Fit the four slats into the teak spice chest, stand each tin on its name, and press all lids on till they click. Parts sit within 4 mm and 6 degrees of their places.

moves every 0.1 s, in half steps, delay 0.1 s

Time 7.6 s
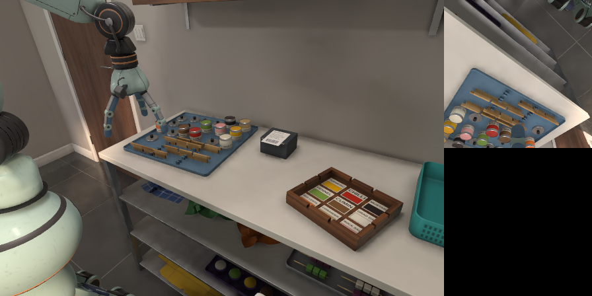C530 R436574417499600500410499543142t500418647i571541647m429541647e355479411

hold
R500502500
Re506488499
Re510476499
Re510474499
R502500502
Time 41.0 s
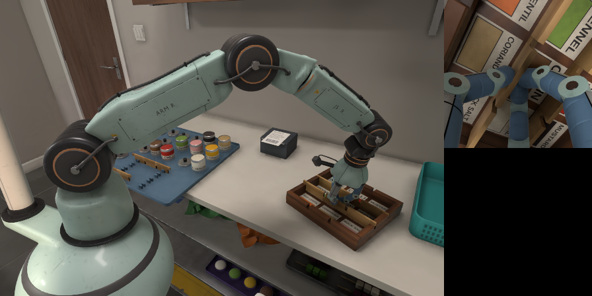C530 R572640408488598515580500560000t500488645i506504644m496504645e507531388

R502504500
R502504502
hold
R500500500
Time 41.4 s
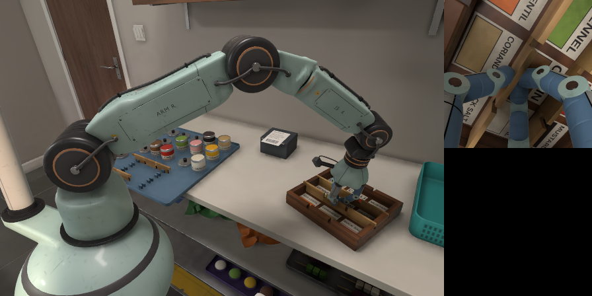C530 R573640408488598515580501560000t500488645i506504644m496504645e507532388

hold
hold
R500506500
R500510500t500519489i477486482m524485480
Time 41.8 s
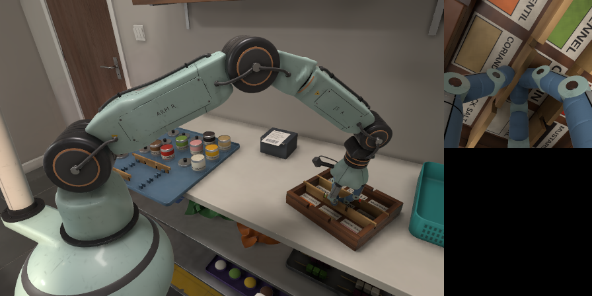C530 R573640408488598515580501560000t500488645i506504644m496504645e507532388

R500510500502498500500t500507497i492495495m509495495
Rt500499500i501500500m499500500
R498502500t500497500i502501500m497502500
Rt500497499i503502499m497502499
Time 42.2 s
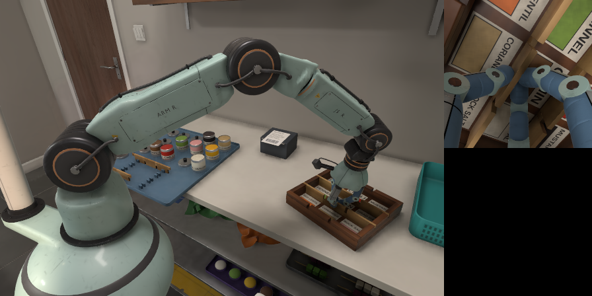C530 R573642408488598516579500561003t500487646i507505645m495504645e508533388

R500502500i502501499
hold
Ri503501501m495502501
R498480500t500500501i504502501m493503501
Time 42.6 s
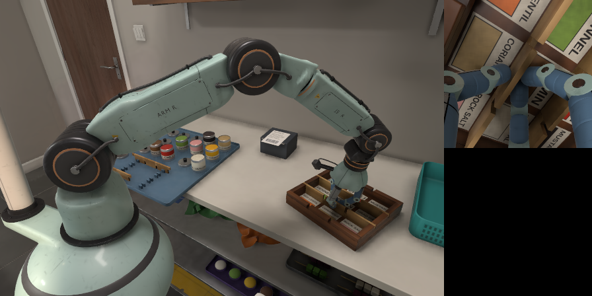C530 R573642408488598516579500561009t500484645i510507644m493506644e508533388

R494450501t500499502i504502502m493502502
R471442509i504501502
R438454522498500498500t500499501i503501501
R412474532498498498500
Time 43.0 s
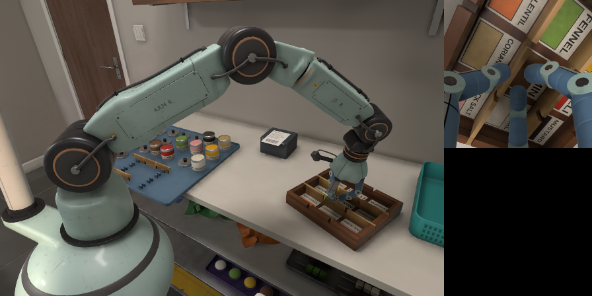C530 R570634409488598516579500561017t500483646i514508646m486508646e504526388

R400490534498496500500m499501500
R400498534498496500500
R400500534498494498500
R400500536498494498500
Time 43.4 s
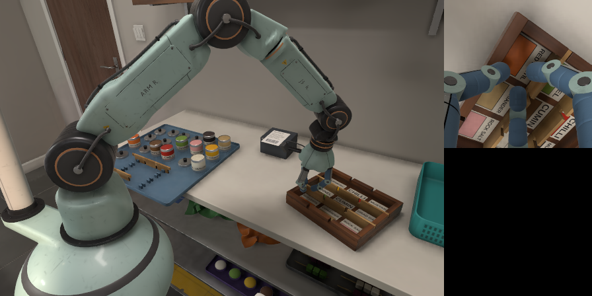C530 R549631416490599514578499562019t500483647i515509646m485509646e492511393

R398500536498494500500
R398500534498494500500
R400500534498494498500
R400500534498494498500
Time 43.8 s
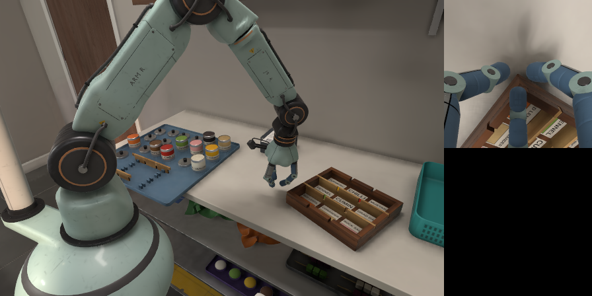C530 R527631423491599512575499566019t500483647i515509646m484509646e481501398

R400500534498494500500
R400500536498494500500
R400500536498496500500
R400500534498496500500
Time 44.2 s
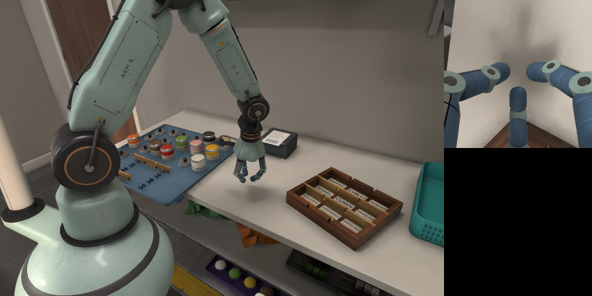C530 R505631431493599510572498569019t500483647i515509646m484509646e469494403

R400500534498494498500
R400500534500494498500
R398500536500494500500
R400500534498494500500
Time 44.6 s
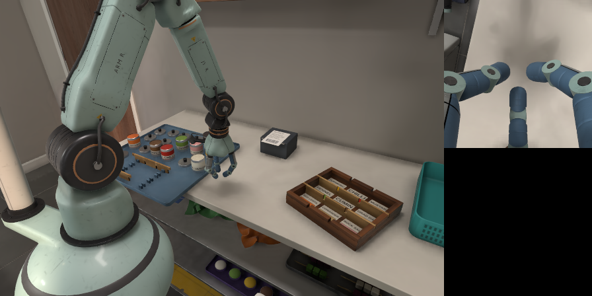C530 R483631438495600508569498572019t500483647i515509646m484509646e457490408

R400498534498494500500
R400498536498494500500
R398500536498494500500
R398500536498494500500
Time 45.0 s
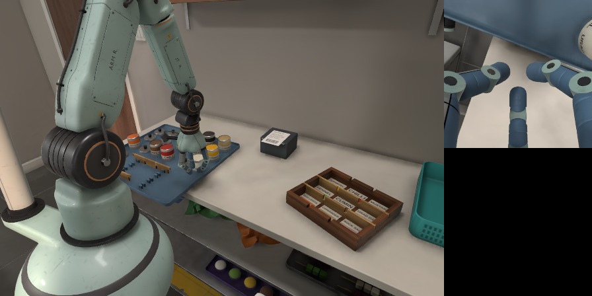C530 R461631446496600506566498575019t500483647i515509646m484509646e446488412

R400498536498496500500
R400498536498496500500
R400500536498494500500
R400500534498494500500
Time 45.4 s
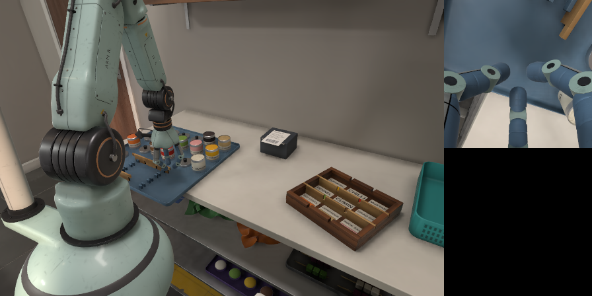C530 R439631453497600504563499577019t500483647i515509646m484509646e435488416

R398500536498494500500
R398502536498494500500
R400502536498494500500
R398502536498494500500
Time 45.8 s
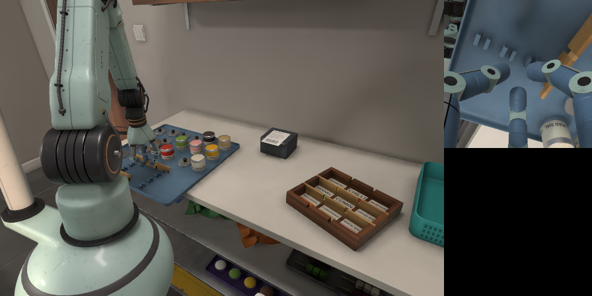C530 R417631461499600502560499580019t500483647i515509646m484509646e423490421

R398502536498494500500
R402504535
R404504533500498500500
R417506528
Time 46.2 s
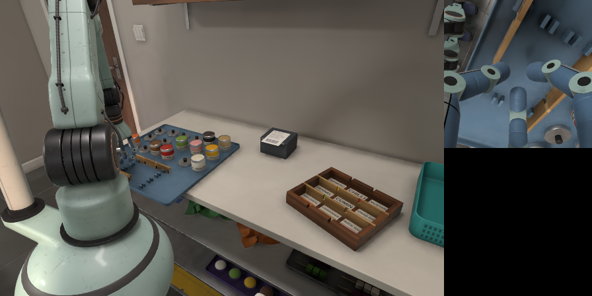C530 R395631468500600500556500583020t500483647i515509646m484509646e412494426

R436510522
R462510514
R485504505
hold
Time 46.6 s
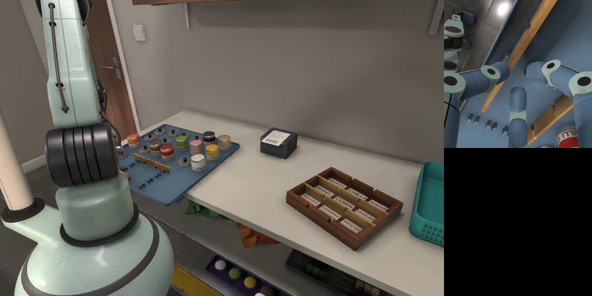C530 R380633473501600500556499583020t500483647i515509646m484509646e403499429

hold
R502504500
R502526502498498502500
R500546504t500505500i497498500m504498500
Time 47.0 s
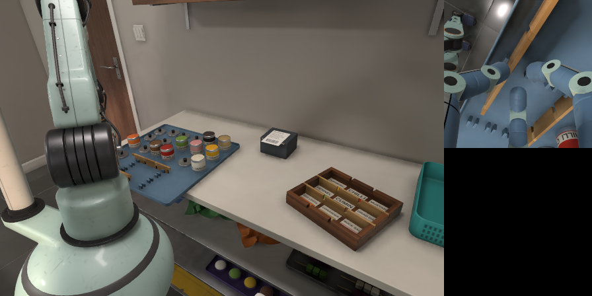C530 R380633473500600500556500583020t500483647i515509646m484509646e403499429

R500548504
R500538502t500505500i497498500m504498500
R500520500t500505500i496498500m504497500
Rt500501500m504497500
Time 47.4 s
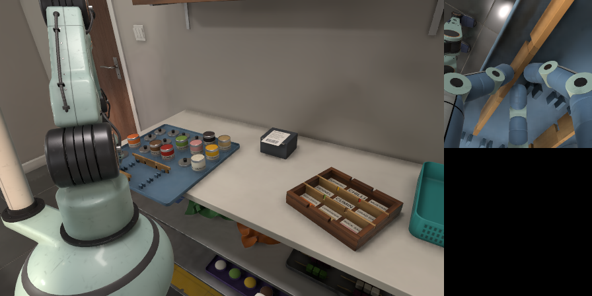C530 R380643474500600499555501583012t500487647i513508646m488507646e401505435

Ri496498500m500499500
Rt500500499i496497500
R500498500i496497500
R502478500i496496500m499500500
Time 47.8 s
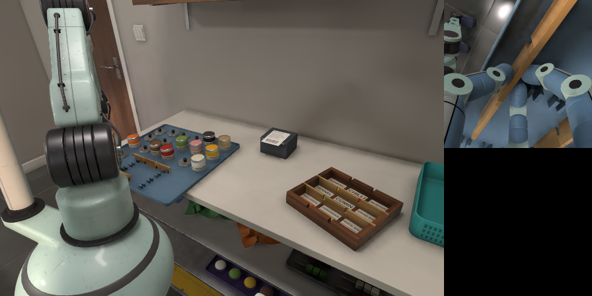C530 R380643474500600499555501583009t500487647i510507647m489507647e401505435

R508456497t500502499i499498499m501499499
R538448486500498500500t500513494i486491491m514492492
R569454477500496500500t500523486i475485479m526485480
R589466471500492498500t500530479i469481469m531481472
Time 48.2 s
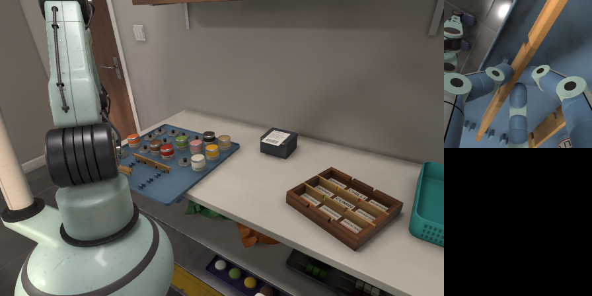C530 R384636472499600500555501584005t500487647i506505646m491506646e405500431

R600480468498488498500t500528480i471481471
R602488466498484500500t500527482i471481471
R602492466500482500500
R602494466500482498500m528482474
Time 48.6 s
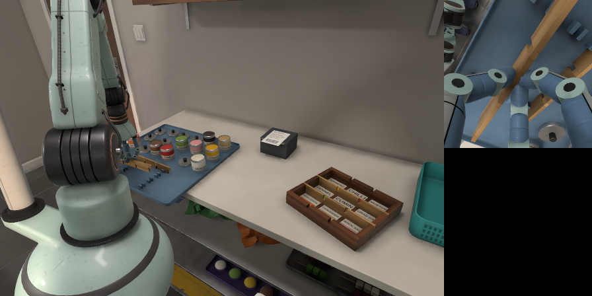C530 R404630466499600499547501588001t500489646i504505645m494505644e417492424

R602496466498480498500
R604498466500480498500
R604500466500480498500
R602500466500480498500
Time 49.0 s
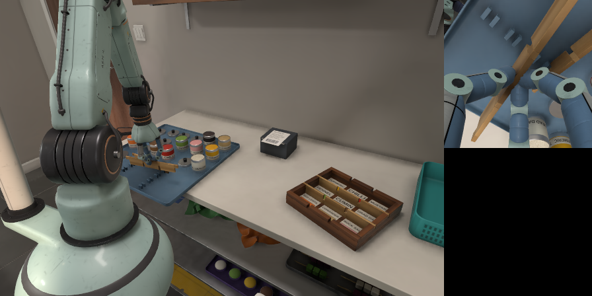C530 R427629458499600500534501594001t500489646i504505645m494505644e428489419

R602500466498480498500
R602500466498480498500
R604502466498480498500
R604500466500480498500
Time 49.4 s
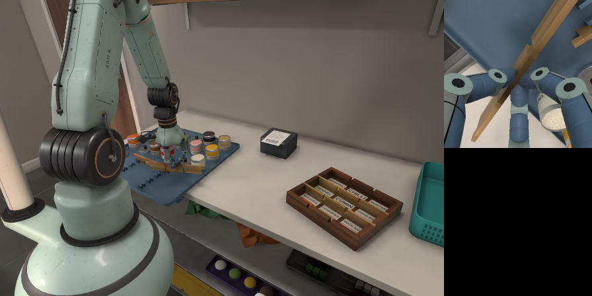C530 R449629450499600500519501598001t500489646i504505645m494505644e439488415

R604500466500482498500
R602500468498482498500
R602500468498480498500
R604502466498480498500
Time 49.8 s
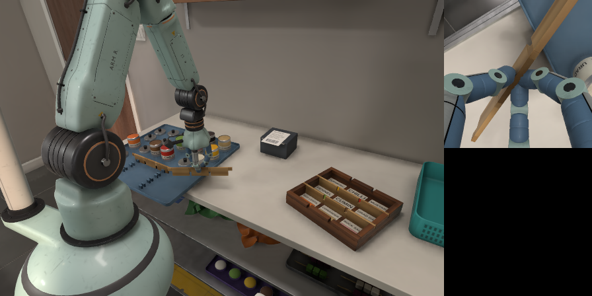C530 R471629443499600500505500600001t500489646i504505645m494505644e449489411

R606502466500480498500
R604500466500480498500
R604500466498480498500
R604500468498480498500
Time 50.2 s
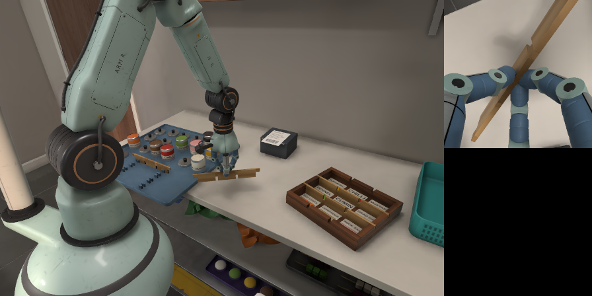C530 R494629435499600500490500599001t500489646i504505645m494505644e460492408

R604500466500480498500
R602500466500480498500
R602500466498480498500
R602500466498480498500
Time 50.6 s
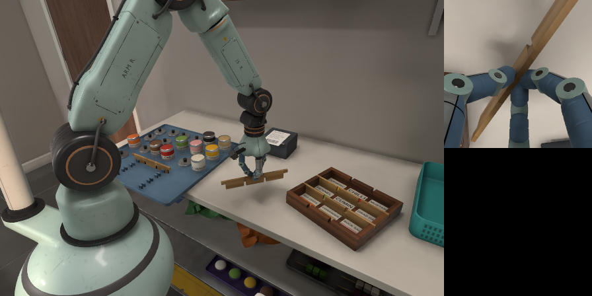C530 R516629428499600500475500597001t500489646i504505645m494505644e471496404

R600500466500482498500
R600500466500482500500
R602500466498480500500
R602500466498480498500
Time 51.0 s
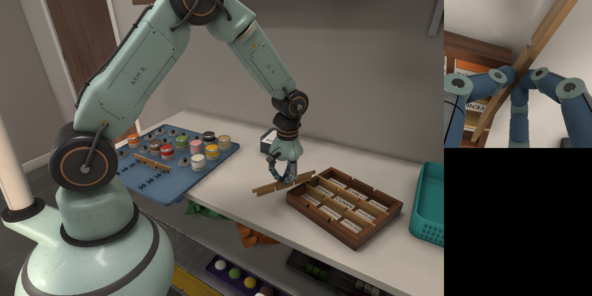C530 R539629421499600500461500592001t500489646i504505645m494505644e483503400

R602500468500482498500
R602500466500482498500
R600500466500484498500
R598502467500490498500
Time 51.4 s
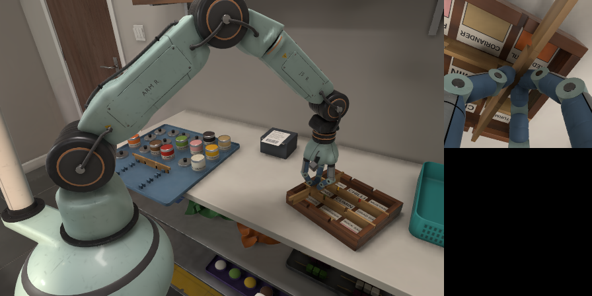C530 R561629413499600499447500585001t500489646i504505645m494505644e494514396

R592506469500494498500
R571514477500496498500
R546518484
R523512494
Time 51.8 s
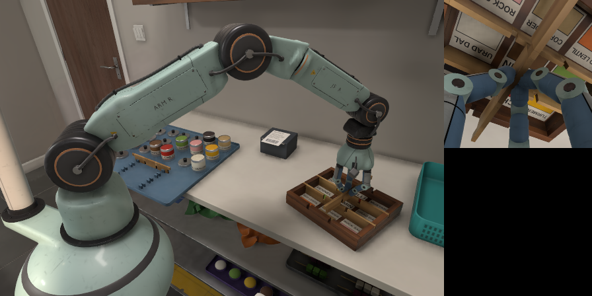C530 R580631407499600500442500582001t500489646i504505645m494505644e505529392

hold
hold
hold
R500500498498500500500
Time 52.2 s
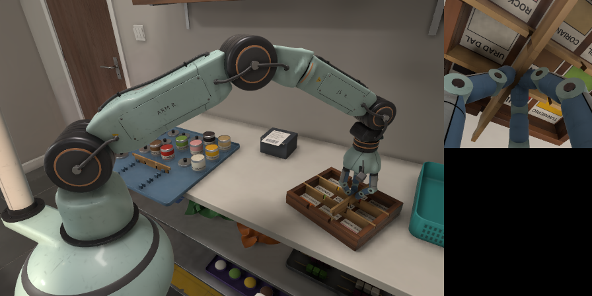C530 R583633406500600500442500582001t500489646i504505645m494505644e506532391

R498502496496500500500
R498506496
R498510500
R500514500
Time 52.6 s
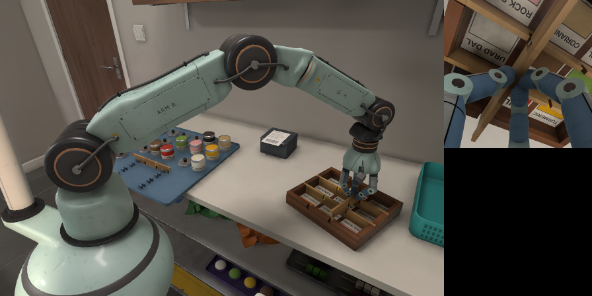C530 R583633405500600498442502582001t500489646i504505645m494505644e506532391

R500514500500500502500
R500510500
hold
hold
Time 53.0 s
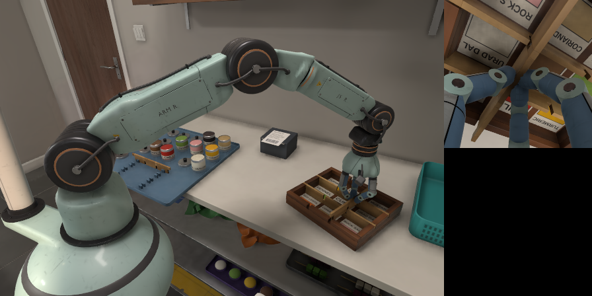C530 R583636405499600498442501582001t500489646i504505645m494505644e507534392

hold
R500506500
R500512500
R502510500
